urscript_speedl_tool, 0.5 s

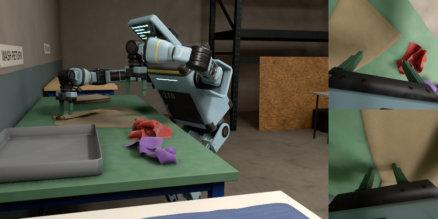R -543 324 1762, -4 100 -8, 90 0 -43, 50. L -134 176 1517, 0 100 0, 68 0 -74, 110. Base. Camera 339, 0 17 99, 100 -1 0

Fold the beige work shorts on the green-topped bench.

speedl(in_tool([0.000, 0.009, 0.000, 0.01, 0.00, 0.00]), a=5) # right
rq_move(173) # right
speedl(in_tool([0.000, 0.000, 0.000, 0.00, 0.00, 0.00]), a=5) # left
rq_move(0) # left
set_base([0.000, 0.000, 0.000])
